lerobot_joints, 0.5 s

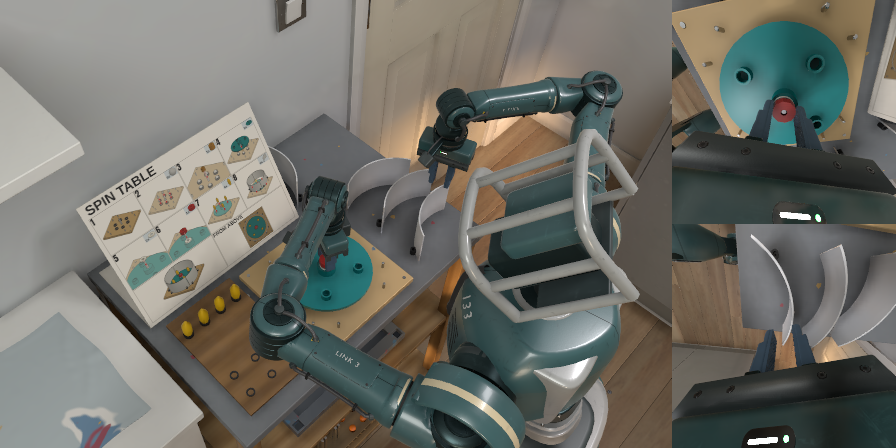R joints 122 78 -112 127 -79 94 -49, 337 -316 152, 0 0 -100, 99 14 0, 24. L joints 94 6 -96 82 94 -85 -48, 452 -44 86, 0 0 -100, 82 -57 0, 29. Torso joints 344. Base. Camera 12 646 1282, 31 -52 -80, -84 -54 2
{"right_j1.pos": 122.2, "right_j2.pos": 77.8, "right_j3.pos": -112.0, "right_j4.pos": 127.5, "right_j5.pos": -79.0, "right_j6.pos": 93.6, "right_j7.pos": -49.2, "right_grip.pos": 21, "left_j1.pos": 93.9, "left_j2.pos": 6.0, "left_j3.pos": -95.8, "left_j4.pos": 82.4, "left_j5.pos": 94.3, "left_j6.pos": -85.1, "left_j7.pos": -48.4, "left_grip.pos": 27, "t1.pos": 344.0, "forward.pos": 0.0, "left.pos": 0.0, "turn_left.pos": 0.0}

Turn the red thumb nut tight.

{"right_j1.pos": 122.4, "right_j2.pos": 77.7, "right_j3.pos": -111.8, "right_j4.pos": 127.4, "right_j5.pos": -78.8, "right_j6.pos": 93.8, "right_j7.pos": -49.2, "right_grip.pos": 21, "left_j1.pos": 93.2, "left_j2.pos": 6.1, "left_j3.pos": -94.7, "left_j4.pos": 82.3, "left_j5.pos": 93.7, "left_j6.pos": -85.9, "left_j7.pos": -111.9, "left_grip.pos": 0, "t1.pos": 342.3, "forward.pos": -0.2, "left.pos": 0.2, "turn_left.pos": 0.0}
